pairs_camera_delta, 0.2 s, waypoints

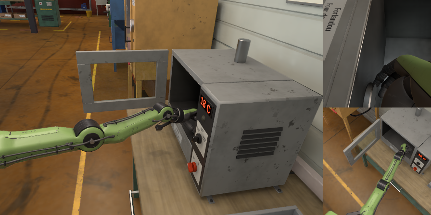R 181 97 978, 76 65 9, 36 -53 77, 47, tips 16 12 124, 24 81 126, 6 67 124, -10 43 56. Camera 684, 5 -87 -48

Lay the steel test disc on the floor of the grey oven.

position x=+0 y=+0 z=+0 rotation rx=+0.2 ry=+0.1 rz=-0.3 grip=+3 thumb thumb_x=+0 thumb_y=-2 thumb_z=+0 index index_x=+0 index_y=+2 index_z=+0 middle middle_x=+0 middle_y=+2 middle_z=+0 ring ring_x=+0 ring_y=-1 ring_z=+0
